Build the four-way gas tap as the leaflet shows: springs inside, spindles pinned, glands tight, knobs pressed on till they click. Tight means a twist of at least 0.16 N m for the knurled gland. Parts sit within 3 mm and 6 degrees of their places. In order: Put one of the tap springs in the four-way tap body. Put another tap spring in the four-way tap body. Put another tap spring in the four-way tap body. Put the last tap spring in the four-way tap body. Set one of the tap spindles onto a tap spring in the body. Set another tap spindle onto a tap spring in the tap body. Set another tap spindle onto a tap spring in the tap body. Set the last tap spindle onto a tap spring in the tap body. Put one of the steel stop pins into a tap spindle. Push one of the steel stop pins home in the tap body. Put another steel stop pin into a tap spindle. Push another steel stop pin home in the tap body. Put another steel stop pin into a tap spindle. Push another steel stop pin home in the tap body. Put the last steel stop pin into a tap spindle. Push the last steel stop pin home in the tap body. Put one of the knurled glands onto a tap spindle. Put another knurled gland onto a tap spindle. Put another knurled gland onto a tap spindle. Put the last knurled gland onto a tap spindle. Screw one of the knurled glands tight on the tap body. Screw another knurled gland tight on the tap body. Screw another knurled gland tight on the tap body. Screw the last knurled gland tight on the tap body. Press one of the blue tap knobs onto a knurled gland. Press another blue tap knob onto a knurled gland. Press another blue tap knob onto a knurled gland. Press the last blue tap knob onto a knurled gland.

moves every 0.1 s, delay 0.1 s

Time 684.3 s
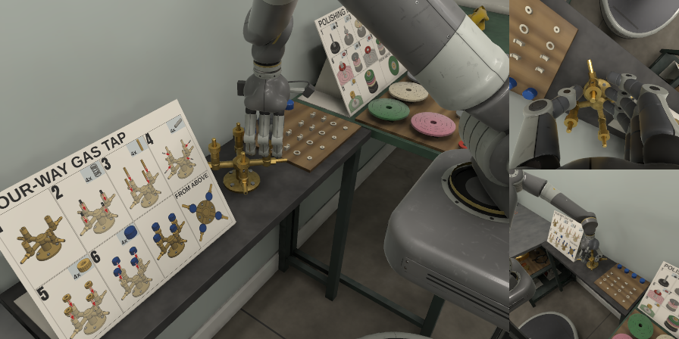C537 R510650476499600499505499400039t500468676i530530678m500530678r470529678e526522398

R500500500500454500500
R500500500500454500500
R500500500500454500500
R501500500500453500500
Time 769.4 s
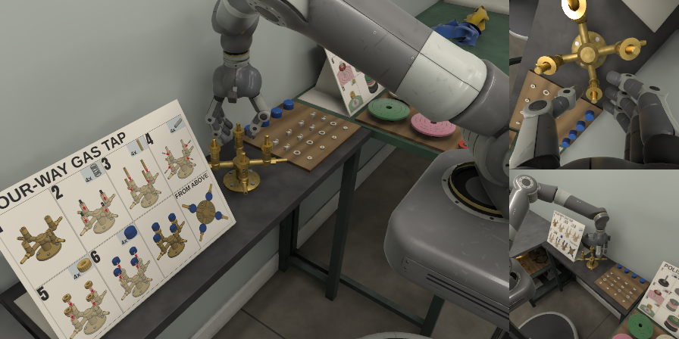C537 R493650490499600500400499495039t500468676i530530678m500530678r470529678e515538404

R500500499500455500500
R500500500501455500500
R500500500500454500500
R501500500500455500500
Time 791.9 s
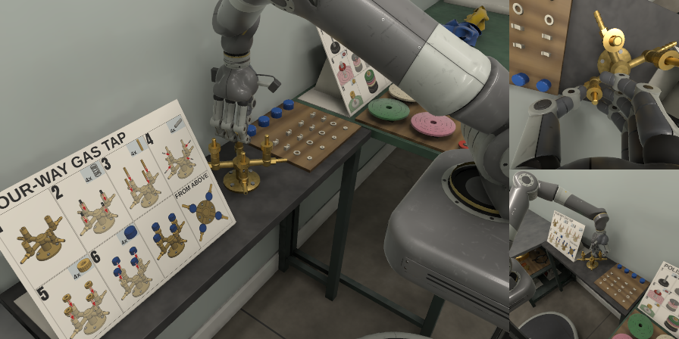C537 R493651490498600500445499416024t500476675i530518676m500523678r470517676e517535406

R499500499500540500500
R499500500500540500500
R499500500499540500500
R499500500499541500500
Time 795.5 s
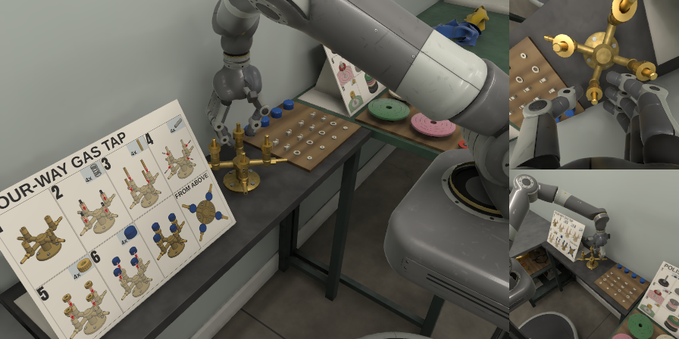C537 R493651489499600500413499450039t500468676i530529678m500530678r470529678e515537404

R501500500501455500500
R500500501500455501500
R500499500500455500500
R500500500500455500500
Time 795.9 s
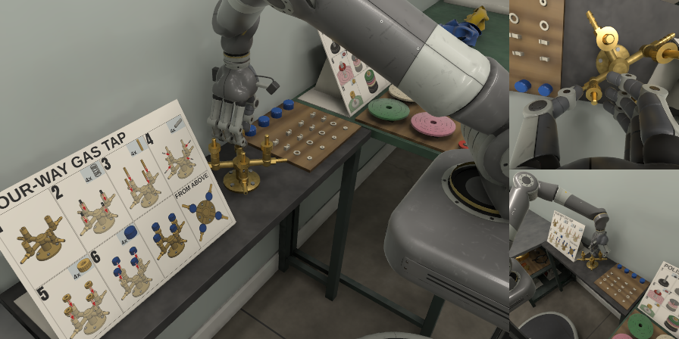C537 R493651490499600499466499406039t500468676i530529678m500530678r470529678e517535406

R500500500500455500500
R501499500500455501500
R501499500501455501500
R500500500501455500500
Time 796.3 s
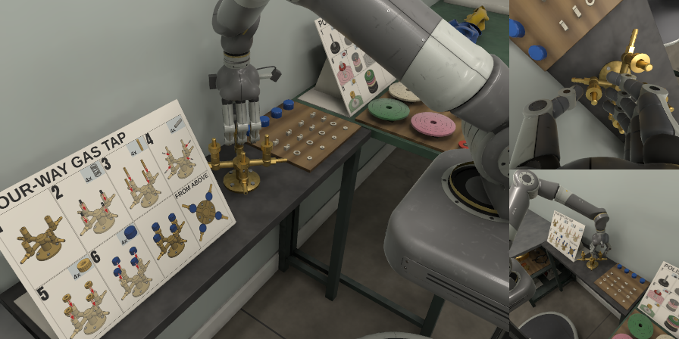C537 R494651489499600499536499407039t500468676i530529678m500530678r470529678e520532409

R500500500500456500500
R500500500500455500500
R501500500500455500500
R500500500500455500500
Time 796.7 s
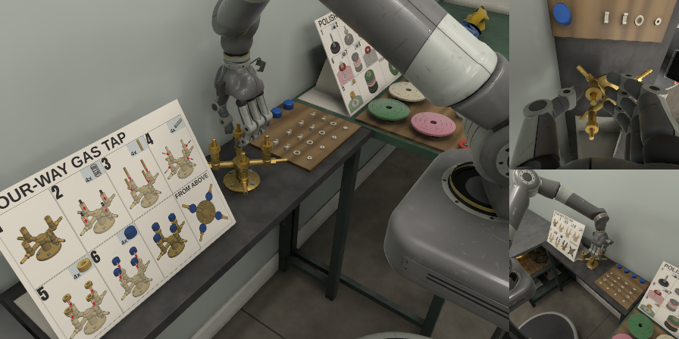C537 R494651489500600499588499452039t500468676i530529678m500530678r470529678e523529412

R500500500500455500500
R501499501500458501500
R500499500500469501500
R500500500500482500500
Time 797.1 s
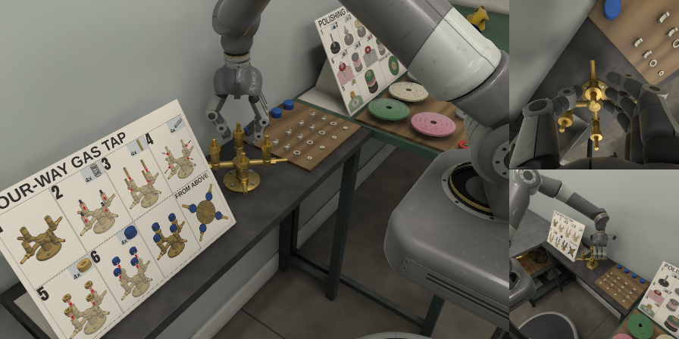C537 R494651490500600499599500511039t500468676i530529678m500530678r470529678e526526415

R500501500500492500500
R500500500
hold
Rt500504500i500496500m500495500r500496500
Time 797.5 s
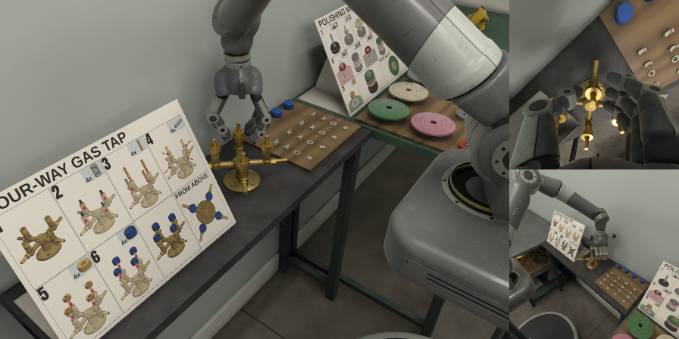C537 R494651490500600499598500518039t500468676i530529678m500530678r470529678e527526415

Rt500511500i500490500m500489500r500490500
Rt500503500i500499500m500498500r500499500
Rt500502500i500498500m500497500r500498500
Rt500501500i500499500m500499500r500499500
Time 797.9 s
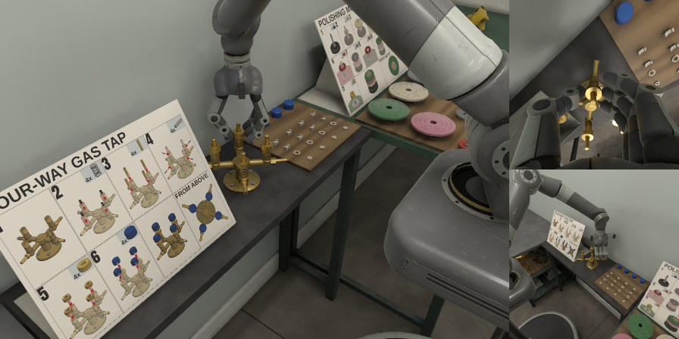C537 R494651490500600499598500518029t500472676i530525678m500525678r470525678e527526415

Rt500505499i500496500m500495499r500496500
Rt500509498i500495499m500494499r500495499
Rt500510497i500495499m500494498r500495499
hold
Rt500509497i500497499m500493498r500497499
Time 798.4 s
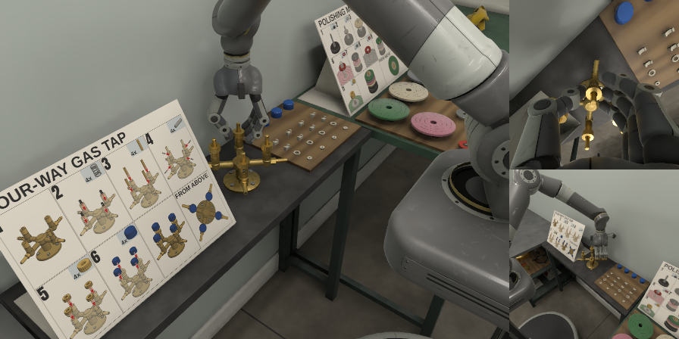C537 R494651490500600499598500518024t500475676i530520677m500523678r470520677e527526415

Rt500509497
Rm500492498
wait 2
R502499500500509500500
R502499500500519500500
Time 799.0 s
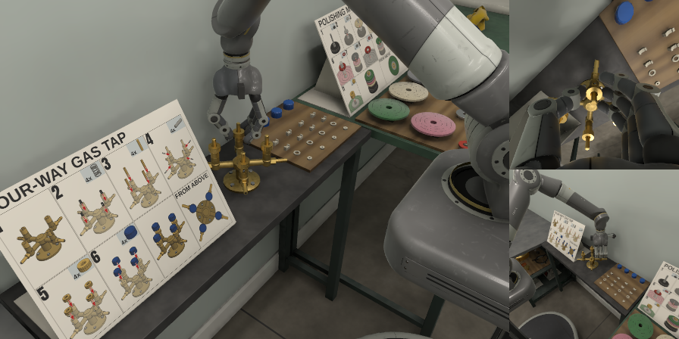C537 R494651490500600499599500512024t500475675i530518677m500523678r470518677e526526415

R501500500500529500500
R501500500500537500500
R501500500500540499500i500499500r500499500
R501500500500541499500
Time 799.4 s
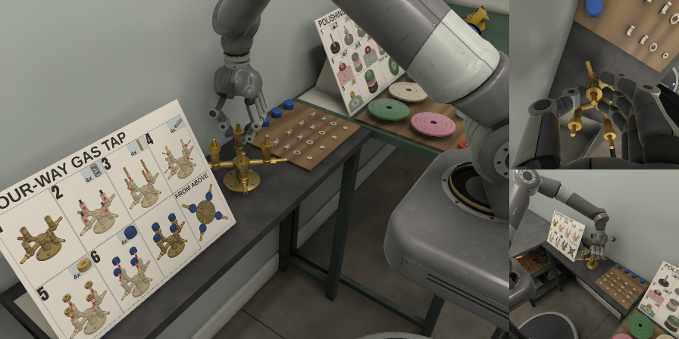C537 R494651490500600499592499461024t500475675i530518677m500523678r470518677e523529412

R501500500500541500500
R501500500500541500500
R501500500500541500500
R501500499500540500500
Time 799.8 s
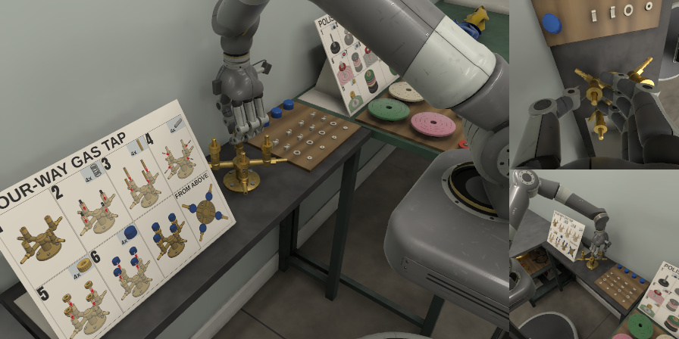C537 R493651490499600499550500414024t500476675i530517676m500523679r470517676e520531409

R501500499499540500500
R501500500499540500500
R500500499500540500500
R500500499500541500500
